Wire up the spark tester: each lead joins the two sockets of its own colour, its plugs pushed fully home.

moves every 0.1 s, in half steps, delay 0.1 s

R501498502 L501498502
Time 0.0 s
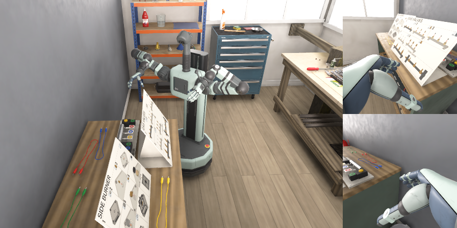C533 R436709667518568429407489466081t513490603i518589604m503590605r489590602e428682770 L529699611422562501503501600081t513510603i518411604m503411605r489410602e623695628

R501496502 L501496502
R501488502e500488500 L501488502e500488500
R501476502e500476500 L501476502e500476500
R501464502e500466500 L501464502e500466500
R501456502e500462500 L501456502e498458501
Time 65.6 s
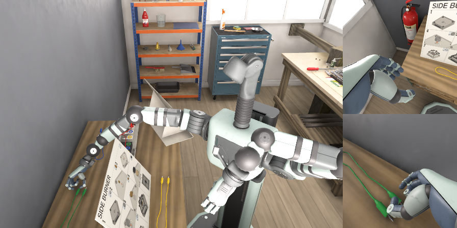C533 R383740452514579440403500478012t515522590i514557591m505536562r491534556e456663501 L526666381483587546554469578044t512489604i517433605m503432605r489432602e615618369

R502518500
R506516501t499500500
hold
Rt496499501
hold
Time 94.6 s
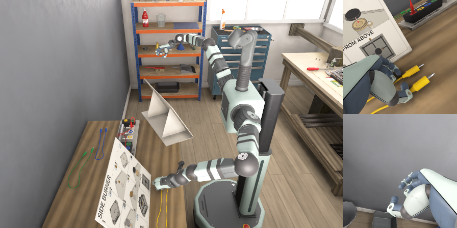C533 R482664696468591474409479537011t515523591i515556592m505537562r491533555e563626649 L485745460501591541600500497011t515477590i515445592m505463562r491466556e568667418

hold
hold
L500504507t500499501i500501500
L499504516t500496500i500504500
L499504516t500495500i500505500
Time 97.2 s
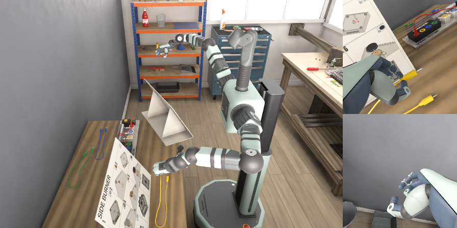C533 R482664696468591474409479537011t515523591i515556592m505537562r491533555e563626649 L484723464501591541600500497001t515472591i516455592m505462553r491465547e571662417

hold
L498482507490504507500
L490468520478510514500
L475470541469516518500
L463480557462520523500
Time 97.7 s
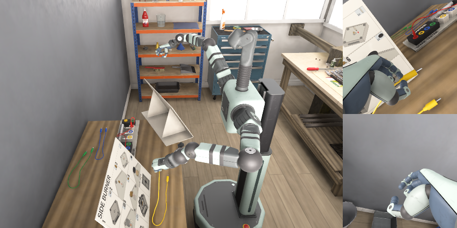C533 R482663696468591474409479537011t515523591i515556592m505537562r491533555e563626649 L482720466497595531599506491001t515472591i516455592m505462553r491464547e570660418

L457488566461522524500
L456492568459522525500e423464544
L456494568459522525500
L459496565459520525500
L458496564459520525500
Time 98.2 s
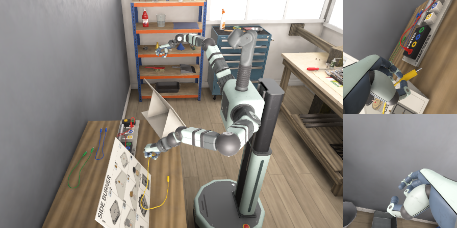C533 R482664696468591474409479537011t515523591i515556592m505537562r491533555e563625649 L469717483478597496592520466001t515472591i516455592m505462553r491464547e551650428

L458496564461522524500
L458496564462522526500
L456498565460522527500
L454498559459520525500e447500574
L450498557459522525500e451506576
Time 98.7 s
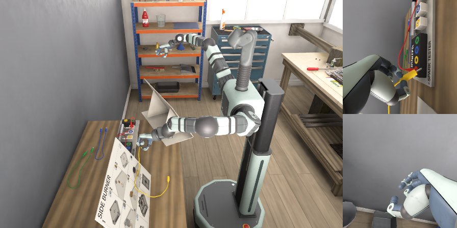C533 R482664696468591474409479537011t515523591i515556592m505537562r491533555e563625649 L455716500452582468577522440001t515472591i516455592m505462553r491464547e533643448

L443502544459522525500
L438504531460522527500
L441504518462520526500
L449508508461520524500
L461506501468518521500
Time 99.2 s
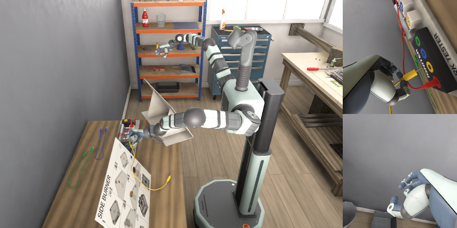C533 R482664697468591474409479537011t515523591i515556592m505537562r491533555e563625649 L438716510428553454559510420001t515472591i516455592m505462553r491464547e523645466

L473502500476514515500
L489500498486508508500
L499500498
hold
hold
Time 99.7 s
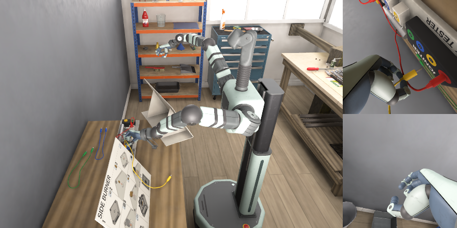C533 R482664696468591474409479537011t515523591i515556592m505537562r491533555e563625649 L433717510420538454551502414001t515472591i516455592m505462553r491464547e520646473

hold
hold
L503498498
L505498496
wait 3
L503506498502500499500
L504514499503500498500
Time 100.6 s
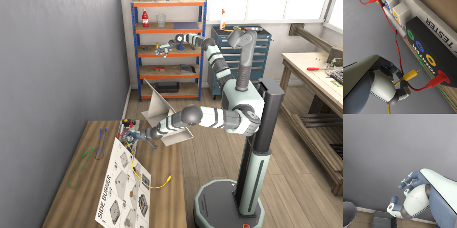C533 R482664696468591474409479537011t515523591i515556592m505537562r491533555e563625649 L433717510420538454551502414001t515472591i516455592m505462553r491464547e520646473

L506518501505500496500
L506516501
L506514501502500499500
L504514499
L503512498
